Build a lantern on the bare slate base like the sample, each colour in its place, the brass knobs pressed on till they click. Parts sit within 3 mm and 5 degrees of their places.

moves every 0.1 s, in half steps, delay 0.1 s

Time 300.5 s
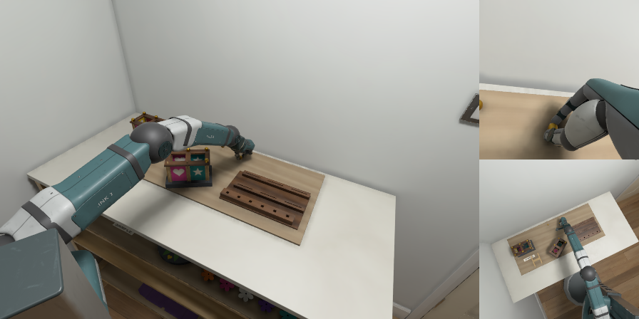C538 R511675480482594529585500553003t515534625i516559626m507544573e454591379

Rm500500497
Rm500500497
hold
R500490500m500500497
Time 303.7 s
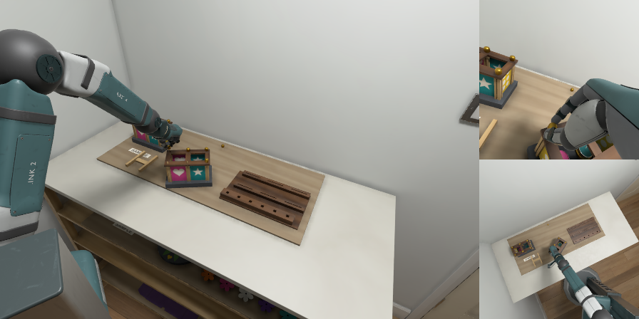C538 R442645452474594523565500576003t516534625i517559626m507545563e421538353

R501504498
R500506500
R500508500
R500508500
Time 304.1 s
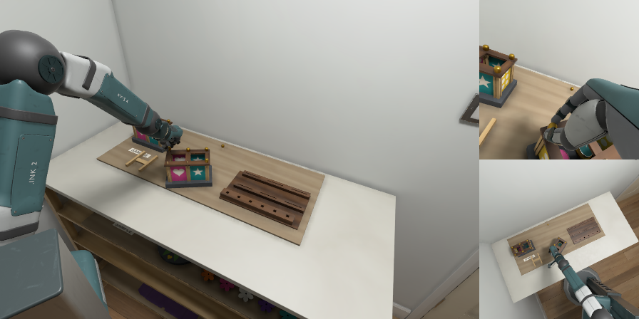C538 R442646451474594523565500576003t516534625i517559626m507545563e421538353

R500508500
R500506500
R500504500
hold
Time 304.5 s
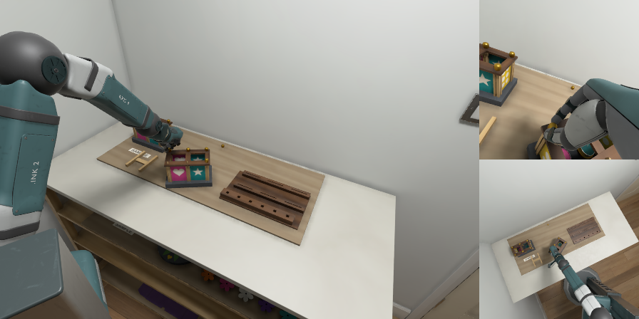C538 R442648451474594523565500576003t516534625i517559626m507545563e422539354

hold
hold
Rt501505499i500495499
Rt500499500i500499500
Rt500498500i500502500
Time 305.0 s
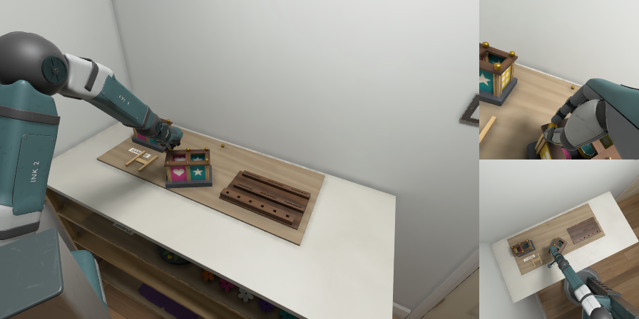C538 R442648451474594523565500576003t516534625i516559626m507545563e422539354

Rt500496500i500504500
Rt500493499i500508499m500500502
Ri499506499m500497504
Rt499497500m500499506
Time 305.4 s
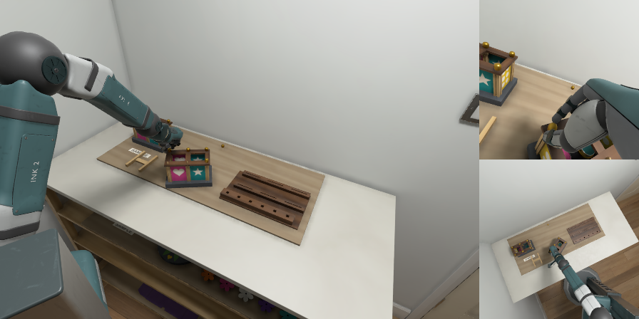C538 R442648451474594523565500576010t516530625i516564626m507545563e422539354

Rm500500506
Ri499500500m499500506
Ri500499500m499500505
hold
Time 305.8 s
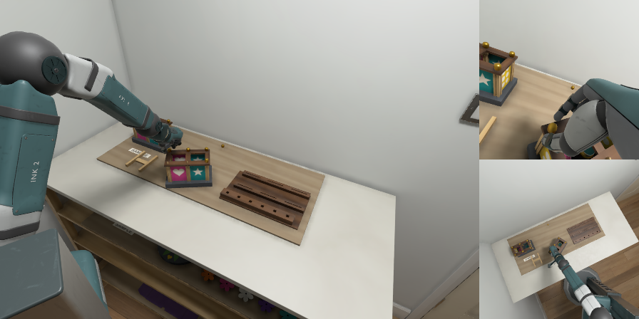C538 R442648451474594523565500576014t515526625i515568625m507544571e422539354

hold
R502482501m500500501
R505466504500502500500t500499499i500501500
R521464519502506501500
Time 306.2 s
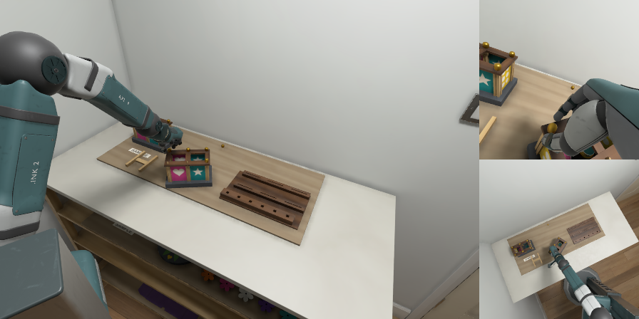C538 R443645452474594523566500576013t515527625i516567625m506543574e421538353

R541480535505512504500t500499500
R562506554506516505500
R576526565508520506500
R579540571509520507500
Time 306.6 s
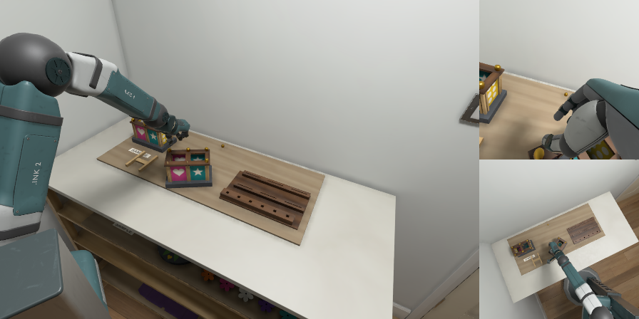C538 R450642458474593527571499571015t515525624i516568625m506543574e424540356

R582544570509520507500
R583546569511520506500
R583546569511518506500
R583546569511518506500
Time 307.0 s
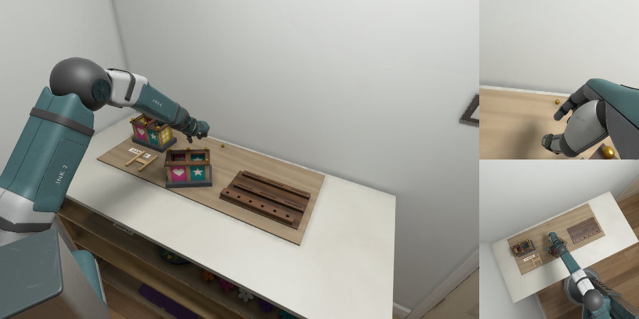C538 R468652475473589537581500559015t515526624i516568625m506543574e435558371

R583546569512518507500
R582548567512518507500
R579550565511516506500
R564550551509512505500
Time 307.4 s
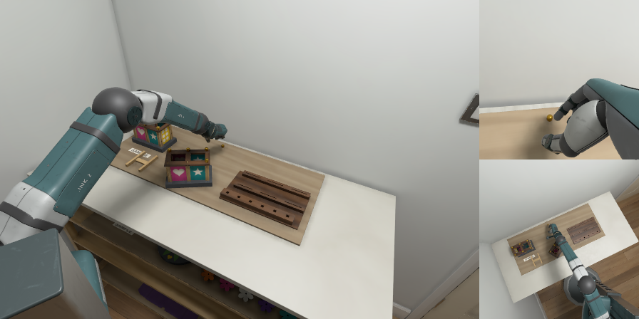C538 R482660489473585545587501550015t515526624i516568625m506543574e441573379

R542546534509508502500
R523528516
R509510505503502500500
hold
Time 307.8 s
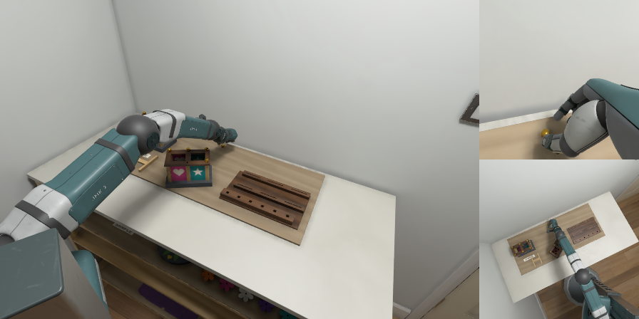C538 R492669497474582551590500544015t515526624i516568625m506543574e445589383

hold
R495512509
R491524518500498500500
R492532517
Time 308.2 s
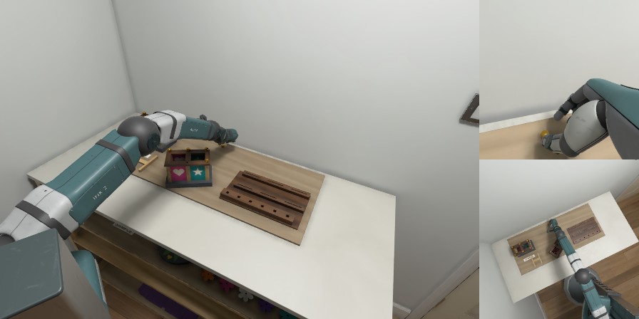C538 R492670498474582551590500544015t515526624i516568625m506543574e445593384

R495530509
R498520503
hold
hold
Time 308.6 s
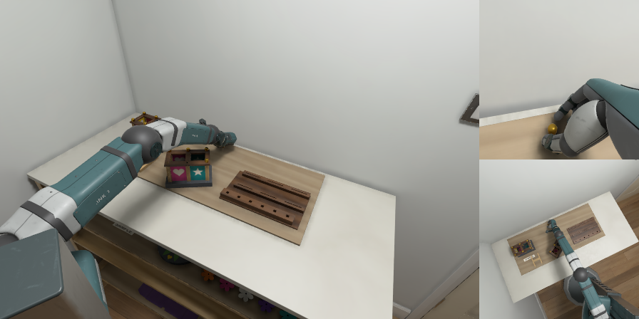C538 R491675500474582551589500545015t515526624i516568625m506543574e445598385

Rt500505500i499496500
hold
Rt500505500i500496500
Rt500504500i500495500
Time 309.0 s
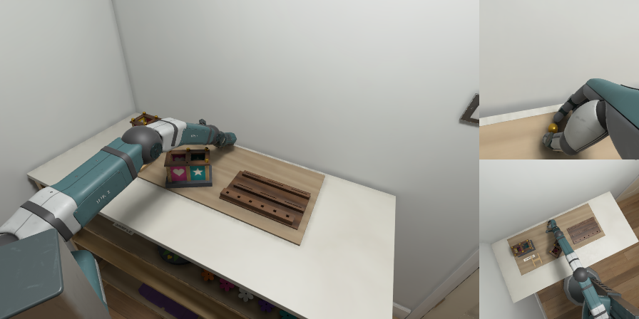C538 R491675500474582551589500545010t515529624i515566625m506543574e445598385

Rt500504500
Rt500504500i501495500
Rt500505500i501495500
Rt500501499i500498499
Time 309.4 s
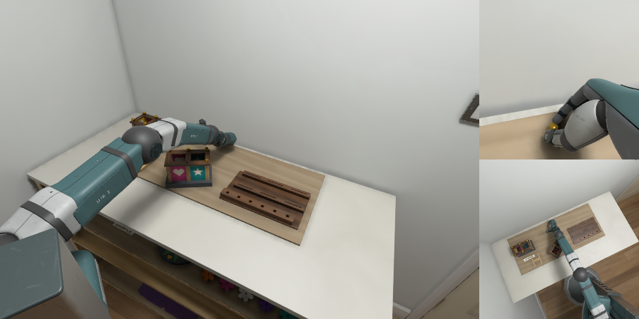C538 R491675500474582551589500545003t515533625i516561626m506543574e445597385

Rt500505498i500495498m500500499
Rt501508497i501493497m500500497
hold
Rm500500497
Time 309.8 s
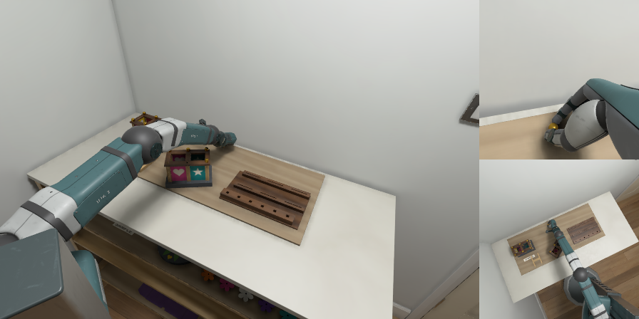C538 R491675500474582551589500545002t515534624i516559625m506544573e445598385

Rm500500497
Rm500500497
Rm500500497
R500496500
R500482497m500500497
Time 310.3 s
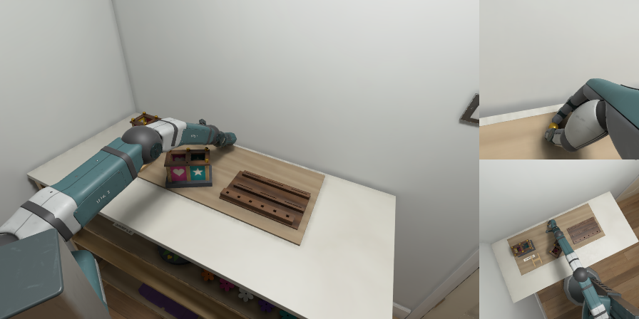C538 R491675500474582551589500545002t515535624i516560625m506544568e445598385

R496464492
R487446474m500500497
R478436454
R468434434500500500500
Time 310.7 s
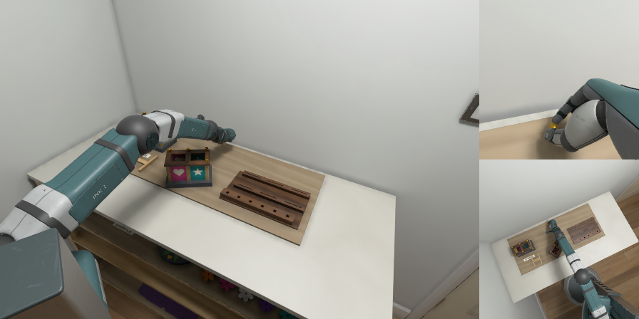C538 R488665495474582551589500545002t515535624i516560625m506544564e444583382

R464440420m500501498
R460446415
R459450414
R459450414
